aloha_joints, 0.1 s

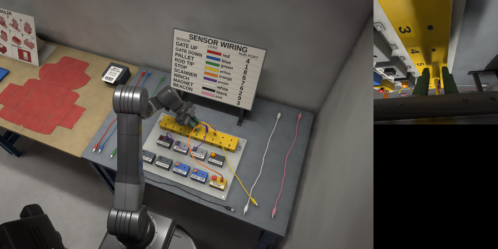R joints -11 53 84 -41 61 131, 606 -71 896, -3 -60 -80, 100 -5 0, 23. Torso joints 463. Base. Camera -119 -367 2116, 49 24 -84, 34 -94 -6
[-0.199, 0.920, 1.469, -0.722, 1.065, 2.284, 0.21, 0.463, 0.000, 0.000, 0.000]

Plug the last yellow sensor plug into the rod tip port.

[-0.209, 0.908, 1.466, -0.712, 1.081, 2.279, 0.25, 0.463, 0.000, 0.000, 0.000]
